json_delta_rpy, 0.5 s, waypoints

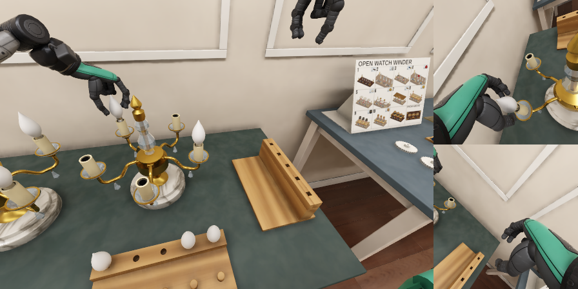R 537 -330 464, 1 1 -100, 98 20 1, 44, tips 15 17 124, 24 76 125, 6 76 125, -10 40 66, -21 39 60. L 681 149 254, -3 -2 -100, -66 75 0, 40, tips 15 -19 124, 24 -74 125, 6 -74 125, -10 -41 62, -22 -40 58. Base. Head -14 32. Camera 155 -23 518, 73 -21 -65, -24 -97 4

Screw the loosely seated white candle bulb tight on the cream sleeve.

{"right": {"position": {"x": -0.4, "y": 0.3, "z": 0.4}, "thumb": {"thumb_x": 0.1, "thumb_y": -0.1, "thumb_z": 0.0}, "index": {"index_x": -0.4, "index_y": 0.8, "index_z": -0.1}, "middle": {"middle_x": 0.0, "middle_y": 0.1, "middle_z": 0.0}, "ring": {"ring_x": 0.0, "ring_y": 0.0, "ring_z": 0.1}, "little": {"little_x": 0.2, "little_y": 0.0, "little_z": 0.1}}, "left": {"position": {"x": -0.5, "y": 0.4, "z": -0.8}, "rotation": {"roll": 1.6, "pitch": 0.3, "yaw": 57.6}, "thumb": {"thumb_x": 0.7, "thumb_y": -0.4, "thumb_z": 0.0}, "index": {"index_x": -0.1, "index_y": 0.7, "index_z": 0.0}, "middle": {"middle_x": -0.1, "middle_y": 0.7, "middle_z": -0.1}, "ring": {"ring_x": 0.0, "ring_y": 1.0, "ring_z": 2.9}, "little": {"little_x": 0.4, "little_y": 1.2, "little_z": 2.0}}, "base": {"forward": 0.0, "left": -0.1, "turn_left": 0.0}}
